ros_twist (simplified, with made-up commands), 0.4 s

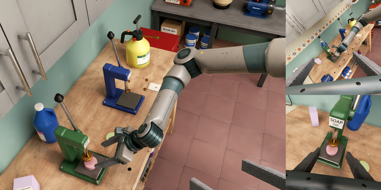R 704 -373 112, 66 -29 -69, -40 -92 0, 86. L 479 2 557, 32 -80 -50, -94 -19 -29, 128. Camera 685 183 1031, -17 -66 -73, -97 26 0

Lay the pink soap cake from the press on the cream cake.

right_twist: {linear: {x: 0.008, y: 0.004, z: -0.008}, angular: {x: 0.01, y: 0.01, z: -0.01}}
right_gripper: {position: 0.086}
left_twist: {linear: {x: 0.000, y: 0.001, z: 0.000}, angular: {x: 0.00, y: 0.00, z: 0.00}}
left_gripper: {position: 0.128}
